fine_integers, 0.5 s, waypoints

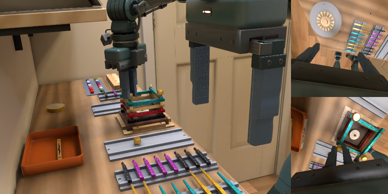R 550 -220 99, 0 0 -100, -79 -62 0, 17. L 532 207 202, 0 0 -100, 0 -100 0, 110. Base. Camera 695 470 322, -25 -91 -32, -96 28 -6
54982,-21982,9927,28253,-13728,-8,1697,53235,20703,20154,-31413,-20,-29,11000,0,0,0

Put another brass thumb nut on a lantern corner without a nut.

54975,-22053,9822,20929,-23440,-25,3197,53247,20683,20140,-31411,-19,-22,11000,-1,1,0
